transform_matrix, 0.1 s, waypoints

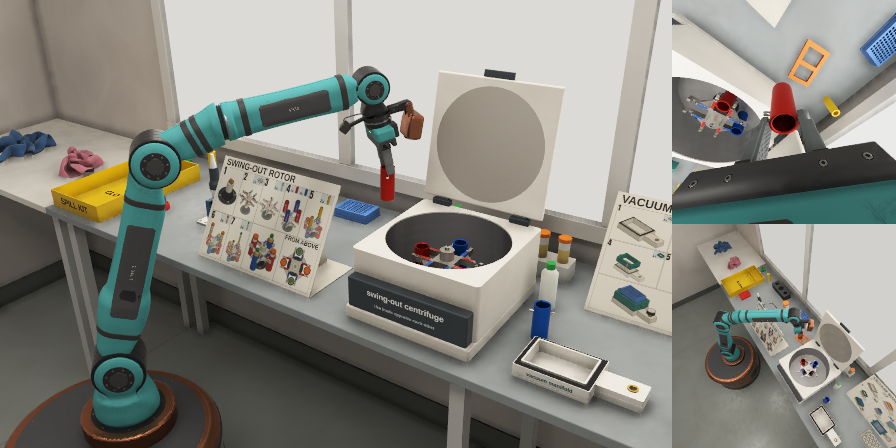R 721 -371 1115, 18 -9 -98, 48 88 1, 37. Base. Camera -511 -1527 1773, 60 67 -44, 73 -68 -3
matrix: -0.859 0.478 0.182 0.721 0.469 0.878 -0.092 -0.371 -0.204 0.006 -0.979 1.115; gripper: 0.037
base: 0.000 0.000 0.000

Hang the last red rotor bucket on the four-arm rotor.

matrix: -0.791 0.589 0.167 0.704 0.576 0.808 -0.123 -0.460 -0.207 -0.002 -0.978 1.129; gripper: 0.027
